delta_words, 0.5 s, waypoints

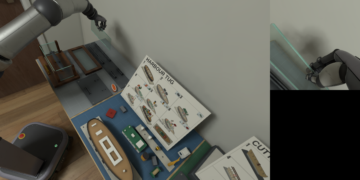R -143 556 879, 2 100 2, 78 -3 62, 0, tips 12 34 104, 20 44 106, 5 45 105, -9 34 51. Base. Camera 1565, 12 80 59, 99 -15 0

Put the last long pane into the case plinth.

R left 98 up 20 near 76 tipaway 1 tipright 2t502515494i498492496m500493497r500501498 B500500500
